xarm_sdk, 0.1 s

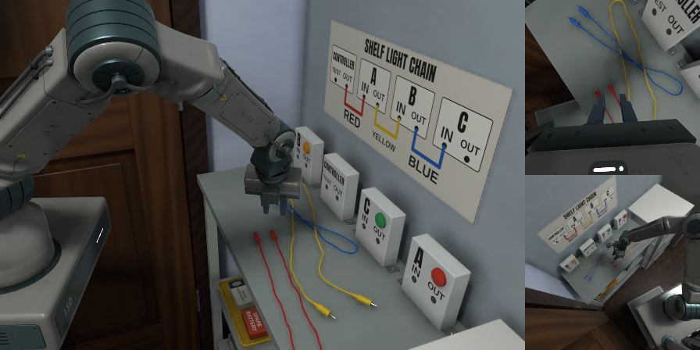R 543 173 97, 7 36 -93, 98 -21 -1, 26. Base. Camera 474 -627 637, 4 87 -49, 100 -5 1
arm.set_servo_cartesian([542.8, 173.3, 96.8, -179.6, -21.8, 77.6])
arm.set_gripper_position(200)
base.move(0.0, 0.0, 0.0)

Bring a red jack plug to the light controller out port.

arm.set_servo_cartesian([546.9, 186.8, 70.5, -180.0, -23.3, 83.7])
base.move(-0.2, 0.0, 0.0)
